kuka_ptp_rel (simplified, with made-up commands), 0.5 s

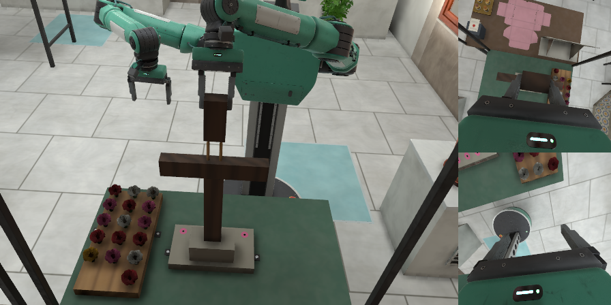R joints 12 103 7 131 -68 95 -138, 363 -412 1162, 0 0 -100, 0 -100 0, 110. L joints 121 -13 -86 40 -94 95 58, 703 -142 1389, 50 4 -86, 9 -100 1, 52. Torso joints 678. Base. Camera 1400 -44 1845, -76 -7 -65, -12 99 4

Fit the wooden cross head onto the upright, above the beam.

R: PTP_REL {A1 -0.10, A2 0.06, A3 0.06, A4 0.00, A5 0.02, A6 -0.06, A7 0.00}
L: PTP_REL {A1 -0.82, A2 0.43, A3 -0.30, A4 1.22, A5 -0.05, A6 -0.10, A7 0.67}
L: GRIP(41.7)
